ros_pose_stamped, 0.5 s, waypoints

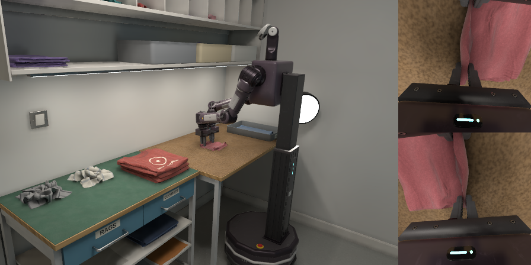R 502 -50 816, -9 1 -100, 100 1 -9, 8. L 500 65 815, -9 0 -100, -100 -1 9, 14. Base. Camera -716 1790 1517, 57 -78 -28, -80 -60 3
right_pose: {position: {x: 0.5017, y: -0.0500, z: 0.8156}, orientation: {x: -0.704, y: -0.708, z: 0.028, w: 0.034}}
right_gripper: {position: 0.0080}
left_pose: {position: {x: 0.5005, y: 0.0646, z: 0.8150}, orientation: {x: 0.709, y: -0.704, z: -0.030, w: 0.033}}
left_gripper: {position: 0.0141}
base: {forward: 0.0000, left: 0.0000, turn_left: 0.000}

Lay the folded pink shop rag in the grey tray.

right_pose: {position: {x: 0.4932, y: -0.0510, z: 0.8272}, orientation: {x: -0.703, y: -0.710, z: 0.028, w: 0.026}}
right_gripper: {position: 0.0041}
left_pose: {position: {x: 0.4936, y: 0.0656, z: 0.8275}, orientation: {x: 0.709, y: -0.704, z: -0.025, w: 0.026}}
left_gripper: {position: 0.0087}
base: {forward: 0.0001, left: 0.0000, turn_left: 0.000}
